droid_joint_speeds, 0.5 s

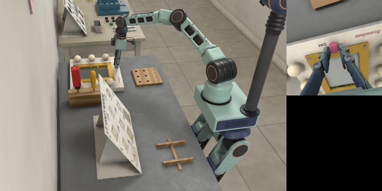R joints 76 68 48 56 -41 65 -37, 441 -547 81, 15 -1 -99, 0 100 -1, 24. Torso joints 374. Base. Camera 674 1152 1109, -19 -78 -59, -98 21 3

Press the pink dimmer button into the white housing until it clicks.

[-0.01, 0.04, -0.03, 0.01, -0.01, -0.06, 0.00, 1.00, 0.000, 0.000, 0.000, 0.000]
